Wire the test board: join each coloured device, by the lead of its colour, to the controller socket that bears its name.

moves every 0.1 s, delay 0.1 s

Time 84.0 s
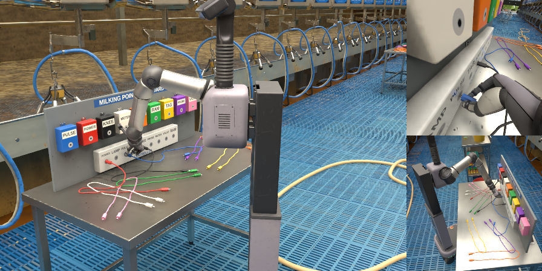C518 R413666702442577525561521576004t514527605i513548606m505538552r491536546e452564646

R498498501t505529487i506471484
R496498502i507470483
R494497503t505529486
R492497503
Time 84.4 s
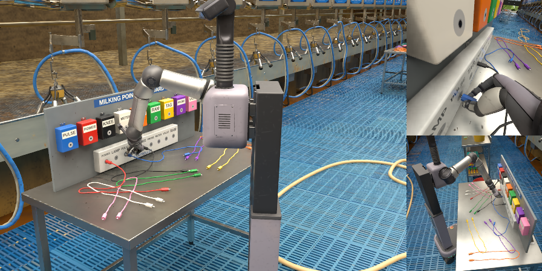C518 R413665702442577525561521576003t514527605i513548606m505538552r491536546e452564647

R490498503
R490498503
R491499503
hold
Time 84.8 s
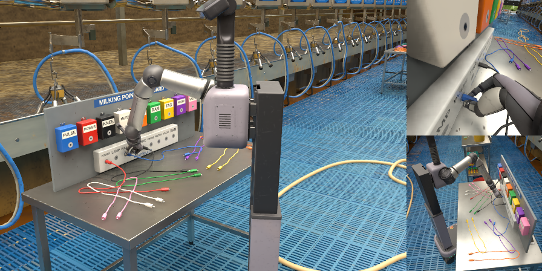C518 R411665703442577526561521576003t513528604i513549606m505538552r491536546e452564649

R495499501
R499499500
R501499499
hold
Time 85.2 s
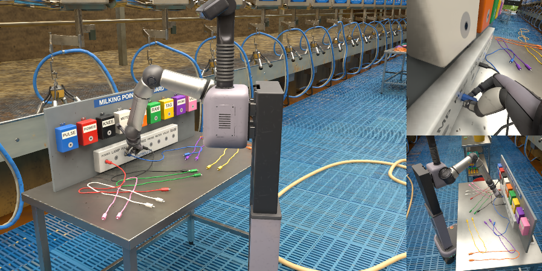C518 R412665703442577525561521576003t514528604i513548606m505538552r491536546e452564648

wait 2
Rt504523491i505474488
R500499499t502509498i502490497
Rt500499500i500501500
R502498498t500498500i500502500
R509493496501497500500t500497499i499503499
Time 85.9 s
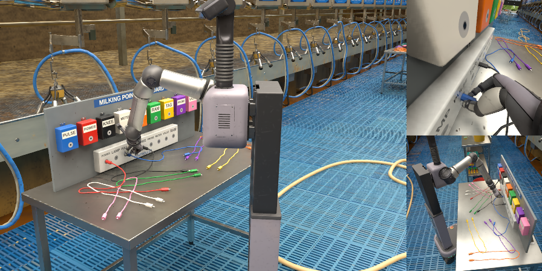C518 R412665702442577525561521576006t514526605i513550607m505538552r491536546e452564647

R517488494502494500500t500496499i499503499e504491476
R525487497502491500500t499490500i499511499m500500502r500498504e504492472
R530490503502490499500t499485500i500517499m500499506r500499504e504492485
R532493508501490498500t499489501i500514500m500499504r500499504e505486512
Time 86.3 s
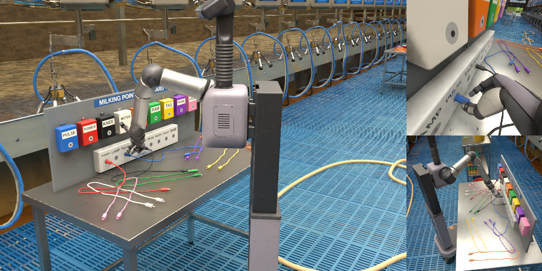C518 R418662701439576522555519582016t514519604i512557606m505538553r491535548e453561639

R532495510501489498500t499494500i500507500m500499506r500499505e508479538
R538496517502485499500m500500505e513476563
R547497525503480499500r500499504
R554499532503476500500
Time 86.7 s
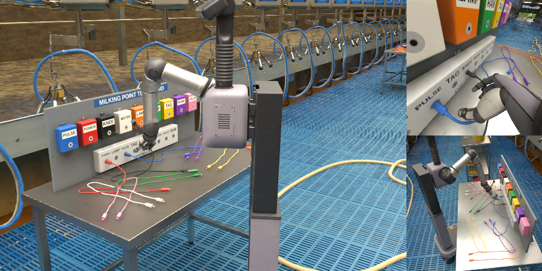C518 R431660707439578515542516589029t513511604i512568605m505537561r491534554e457554658

R557501537503473500500m500500501
R559503540504472500500e536508577
R559505541504472500500e537514566
R558505543504472500500e537520557
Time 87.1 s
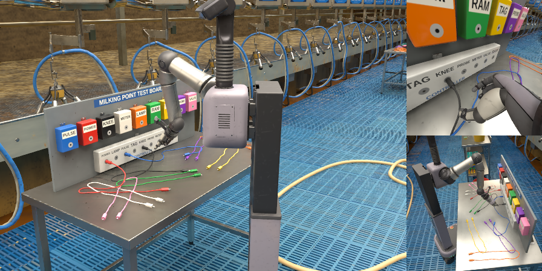C518 R451661720437578499512511599029t513511604i512568605m505537562r491534555e469555686

R557506545504472500500e538525551
R556507547504472501500e536531545
R555509548504472501500
R550512545504472501500
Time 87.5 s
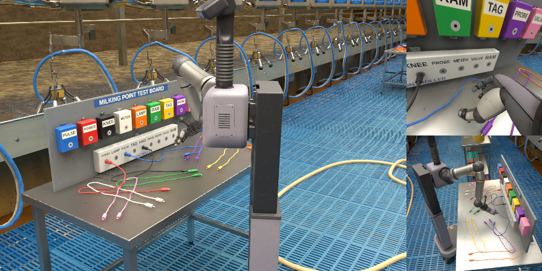C518 R474664739440577479473505596029t513511604i512568605m505537562r491534555e483565703

R544516540504473501500
R532519529504477501500
R517521515503484501500
R505516505502491501500
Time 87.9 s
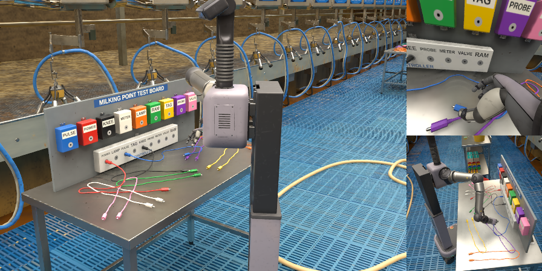C518 R487671750447578465446501584029t513511604i512568605m505537562r491534555e496579713

hold
hold
hold
R499500499
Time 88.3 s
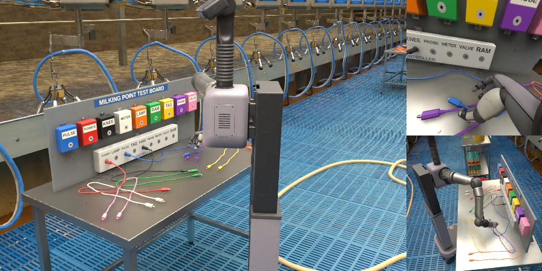C518 R487673750448578464444500583029t513511604i512568605m505537562r491534555e498581713

hold
Rt500501500i500499500
R497500498500499500500t500509500i500491500
R494502495t500512500i500488500
